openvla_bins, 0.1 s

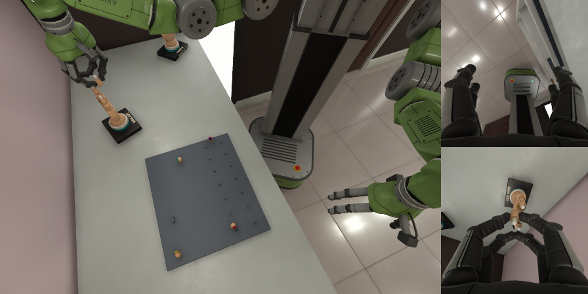R -356 -197 560, -13 39 91, -57 72 -39, 10, tips 19 -12 146, 18 14 146, -18 6 143, -18 -6 143. L 366 164 518, 1 48 87, -97 -20 13, 126, tips 18 74 147, 18 -74 147, -18 -74 147, -18 74 147. Base. Camera 638, -1 -48 -87

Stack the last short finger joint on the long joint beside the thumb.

115 119 130 128 128 128 0 128 128 128 128 128 128 128 128 128 128 128 128 128 128 128 128 128 128 255 128 128 128 128 128 128 128 128 128 128 128 128 128 128 128
